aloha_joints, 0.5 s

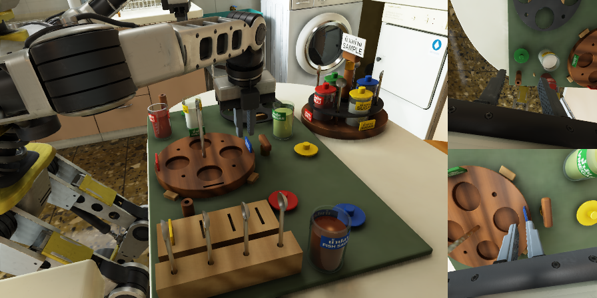R joints 103 22 -102 77 -71 80 -48, 510 -67 91, -2 13 -99, 98 18 0, 14. L joints 124 49 -96 106 -63 102 -121, 385 202 234, 0 0 -100, 0 -100 0, 52. Torso joints 262. Base. Camera 464 -627 400, -1 85 -53, 100 -5 -8
[2.168, 0.850, -1.684, 1.854, -1.096, 1.783, -2.108, 0.48, 1.796, 0.378, -1.787, 1.342, -1.239, 1.401, -0.834, 0.13, 0.262, 0.000, 0.000, 0.000]

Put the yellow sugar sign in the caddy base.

[2.168, 0.849, -1.683, 1.854, -1.096, 1.783, -2.108, 0.48, 1.891, 0.684, -1.838, 1.738, -1.323, 1.461, -0.746, 0.25, 0.262, 0.000, 0.000, 0.000]
